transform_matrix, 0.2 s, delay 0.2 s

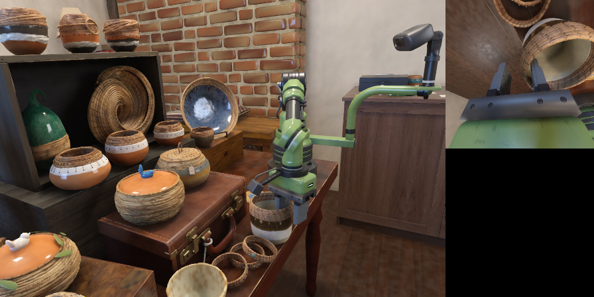R 407 125 722, 0 0 -100, -34 -94 0, 38. Camera 998 308 1081, -81 -49 -30, -50 86 -6
matrix: 0.941 -0.339 -0.001 0.407 -0.339 -0.941 -0.002 0.125 0.000 0.003 -1.000 0.722; gripper: 0.038

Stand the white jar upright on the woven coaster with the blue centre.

matrix: 0.941 -0.339 0.001 0.410 -0.339 -0.941 -0.004 0.130 0.003 0.003 -1.000 0.706
